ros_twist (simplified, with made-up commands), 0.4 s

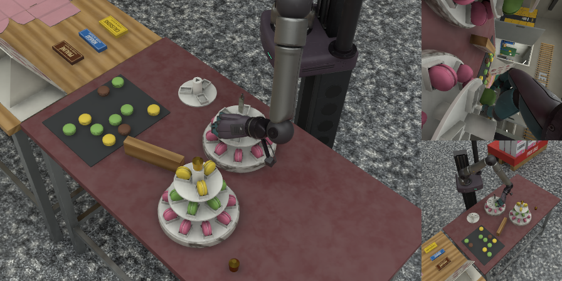R 356 280 124, 4 -86 -51, 100 5 -1, 22, tips 15 21 124, 15 71 125, 6 45 63, -10 43 56, -22 42 51. Base. Camera 665 1454 1439, -15 -64 -75, -98 22 1

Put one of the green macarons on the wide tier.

twist: {linear: {x: 0.000, y: 0.001, z: 0.000}, angular: {x: 0.00, y: 0.00, z: 0.00}}
gripper: {position: 0.008}
thumb: {thumb_x: -0.002, thumb_y: -0.013, thumb_z: 0.003}
index: {index_x: -0.001, index_y: 0.013, index_z: 0.003}
middle: {middle_x: 0.000, middle_y: 0.000, middle_z: 0.000}
ring: {ring_x: 0.000, ring_y: 0.000, ring_z: 0.000}
little: {little_x: 0.000, little_y: 0.000, little_z: 0.000}
cmd_vel: {linear: {x: 0.000, y: 0.000}, angular: {z: 0.000}}
